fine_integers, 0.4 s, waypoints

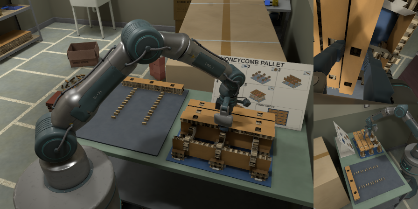R 375 -542 132, 3 0 -100, -99 16 -3, 52. Base. Camera -500 -481 872, 79 20 -58, 22 -98 -5
37473,-54171,13236,-20218,23767,-332,5170,0,0,0

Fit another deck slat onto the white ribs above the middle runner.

37505,-54135,13045,-20230,23773,-315,6178,-3,-3,0
